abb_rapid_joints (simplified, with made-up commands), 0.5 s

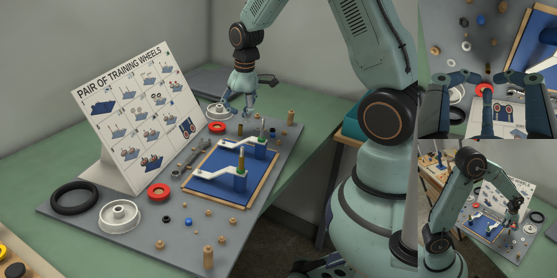R joints 26 20 115 7 37 -104, 369 -193 89, 0 0 -100, 31 95 0, 24, tips 0 -20 133, 17 10 133, -18 10 133. Torso joints 240. Base. Camera 35 789 644, 35 -77 -53, -91 -42 0
MoveAbsJ [26.4,19.7,115.4,6.9,36.6,-103.7], v10, fine, tool0;
g_MoveTo 24.2;
Set_thumb [0.0,-20.2,132.8];
Set_index [17.3,9.7,132.8];
Set_middle [-17.5,10.2,132.9];
Set_torso [240.2];
Set_base [0.0,0.0,0.0];

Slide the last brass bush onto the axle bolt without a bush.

MoveAbsJ [26.2,21.2,115.8,7.1,34.6,-103.8], v20, fine, tool0;
g_MoveTo 24.3;
Set_thumb [0.0,-20.3,133.0];
Set_index [16.6,9.9,132.9];
Set_middle [-17.2,9.9,133.0];
Set_base [-0.1,0.2,0.0];
